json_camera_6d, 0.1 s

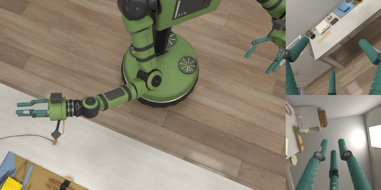R -411 52 831, -96 3 -28, 28 22 -93, 25. L 381 -88 789, -56 81 17, -78 -58 21, 102. Camera 1105, 1 -25 -97
{"right": {"position": [-0.411, 0.052, 0.831], "rotation": [-0.032, 0.975, 0.220, 0.283, 0.220, -0.934], "gripper": 0.025}, "left": {"position": [0.381, -0.088, 0.789], "rotation": [-0.273, 0.020, -0.962, -0.784, -0.584, 0.211], "gripper": 0.102}}

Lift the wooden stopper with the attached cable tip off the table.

{"right": {"position": [-0.402, 0.080, 0.842], "rotation": [-0.161, 0.799, 0.579, 0.518, 0.568, -0.640], "gripper": 0.025}, "left": {"position": [0.381, -0.089, 0.789], "rotation": [-0.273, 0.019, -0.962, -0.784, -0.584, 0.211], "gripper": 0.102}}
